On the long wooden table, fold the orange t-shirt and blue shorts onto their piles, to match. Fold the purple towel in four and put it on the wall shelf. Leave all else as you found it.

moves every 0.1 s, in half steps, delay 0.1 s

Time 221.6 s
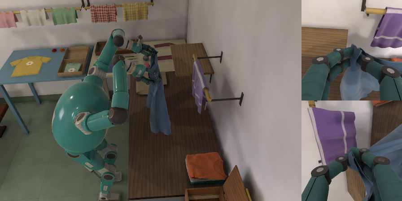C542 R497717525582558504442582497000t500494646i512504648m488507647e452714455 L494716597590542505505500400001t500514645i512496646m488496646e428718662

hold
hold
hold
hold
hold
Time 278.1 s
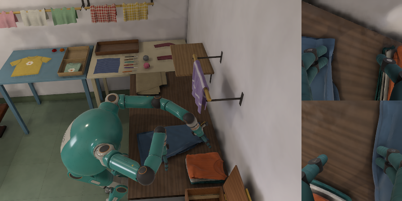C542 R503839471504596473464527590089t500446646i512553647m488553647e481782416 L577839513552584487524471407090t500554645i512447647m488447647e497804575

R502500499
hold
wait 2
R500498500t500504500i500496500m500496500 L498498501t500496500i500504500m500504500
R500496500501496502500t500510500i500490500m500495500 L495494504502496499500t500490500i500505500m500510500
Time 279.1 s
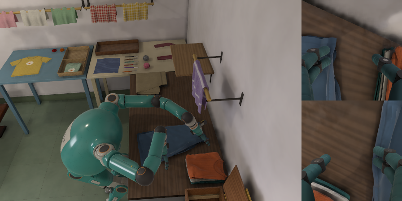C542 R503837471504597476458523588078t500452646i512546647m488547647e480781415 L575835515555583492528473408076t500547646i512454647m488454647e497803576

R502484506509478505500t500503500m500497500e488490491 L469478522502480499500t500498500m500502500
R502488509509476505500t500504500i500499500e492492496 L465486527497476502500t500501500i500501500
R505490509509474505500t500501500i500498500m500498500 L457490533492474506500t500497500i500503500m500504500
R506492511508474504500t500505500i500495500m500495500 L451492535489474509500i500501500m500501500
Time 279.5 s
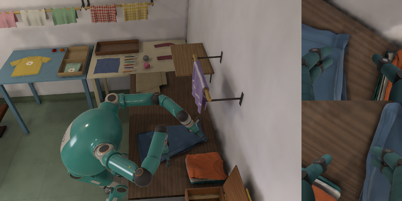C542 R504833473503599484443514581072t500454646i512543647m488543647e477780413 L567831520556583501542472414073t500547646i512456647m488457647e497800580

R507494515507474502500t500501500i500499500m500499500 L447494539487474510500t500496500i500503500m500503500
R508496517508474504500i500502500m500501500 L444496542487472513500t500499500i500499500m500498500
R509496518507474505500 L442496543487472513500i500499500
R509496518505476503500 L441496541486474511500m500498500
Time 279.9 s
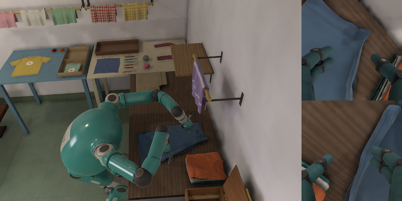C542 R506832476502600491426507567069t500456646i512542647m488542647e478781413 L554830530549587503563468429069t500544646i512458647m488458647e497802593

R510498520507476502500 L441496538487474510500e491496547
R510498520508474504500 L441496536489474511500e489476544
R510498520508474504500 L443496532487474513500e484464551
R510498520507474502500 L447498529486474511500e483464546
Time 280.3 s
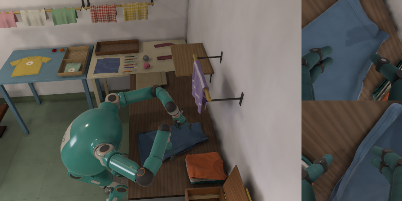C542 R508831481501600497415502552070t500456646i512543647m488542647e480782415 L541829538542591503577466446070t500544646i512457647m488457647e494798603

R510500520504474502500 L450500524487472513500e488476530
R509500521504474502500 L454500519491472515500e490482520
R512502521501474502500 L457504516494474518500e491476515
R512504521500474500500 L458504515494474518500e490472516
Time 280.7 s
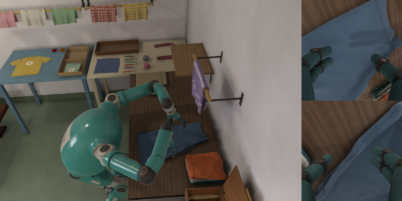C542 R510831485500600500406500534070t500456646i512543647m488542647e483783418 L530830542532595504589471466070t500544646i512457647m488457647e492793609

R510508523500474500500 L460506514494474518500e488476514
R511508524502472499500 L460508514494474518500e491486515
R513510523500474500500 L461512512494474518500
R514508525500474500500 L465512510495474516500
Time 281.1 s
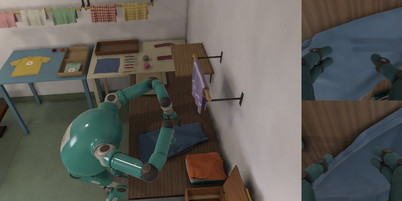C542 R513833490500600500401500515070t500456646i512543647m488542647e486784422 L521831545519598504597481486070t500544646i512457647m488457647e490790612

R513512526500474500500 L465516510495474516500
R513514526500474500500 L468516507494476518500
R512512521500476500500 L472516507495478516500
R510510520500480500500 L475516504495480514500
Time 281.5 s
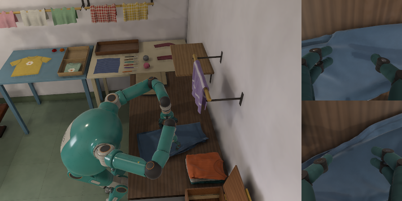C542 R516836495500600500400500495070t500456646i512543647m488542647e490786427 L514835547507600502600493505070t500544646i512457647m488457647e489792615

R508510517502484499500 L481512502496484511500
R507508512502488499500e503498508 L486510501496488508500
R505506509500492500500 L490508500499492506500
R502502506500496500500 L494504499500496503500
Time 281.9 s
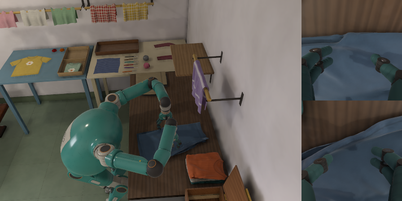C542 R517837498500600500401500486070t500456646i512543647m488542647e492786430 L510837547501600500599499514070t500544646i512457647m488457647e489794616

R501502502500498500500
hold
R500500500
hold
L500502500
R500508500 L499510498
